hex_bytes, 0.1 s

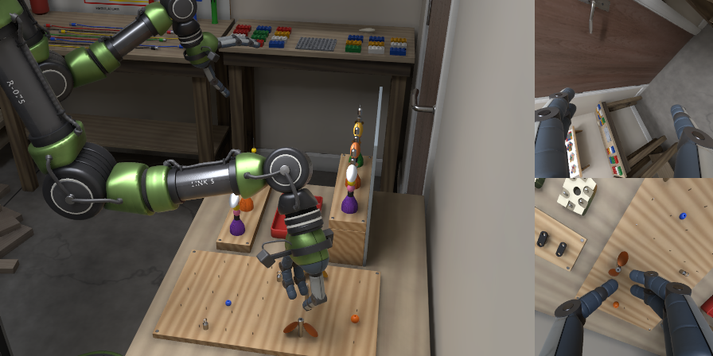R 54 737 783, -3 100 6, -47 -7 88, 16, tips 0 -17 145, 12 16 146, -12 16 147. L -80 600 1486, 76 56 33, -52 83 -22, 126, tips 0 75 145, 12 -74 147, -12 -74 147. Base. Camera 826, -1 53 85, 100 1 0

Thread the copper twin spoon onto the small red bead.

8087EF8257E880581EDFF800800800800800800800800800800800800800800800000800800800800800800800800800800800800
